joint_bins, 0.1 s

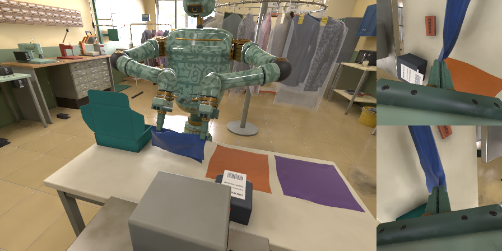R joints 85 21 -96 97 84 -96 26, 523 -61 973, 42 -4 -91, 90 -7 42, 2. L joints 85 34 -95 102 80 -84 5, 538 131 972, 42 -4 -91, -90 7 -42, 2. Torso joints 382. Base. Camera 1145 218 1328, -87 -21 -45, -25 97 2

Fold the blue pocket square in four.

128 128 128 128 128 128 128 4 128 128 128 128 128 128 128 0 128 128 128 128
